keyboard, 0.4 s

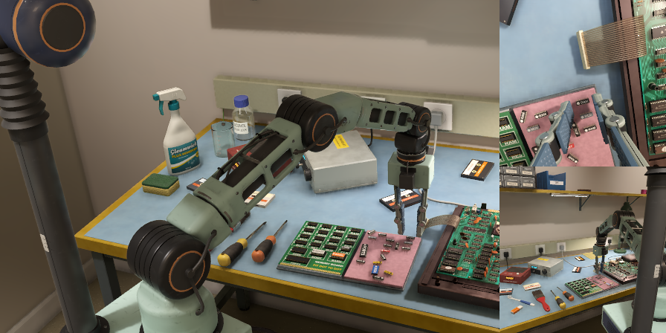R 289 940 1416, 0 100 0, 92 0 -40, 31. Base. Camera 1815, -5 46 89, 99 10 0

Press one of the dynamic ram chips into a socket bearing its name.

> f11
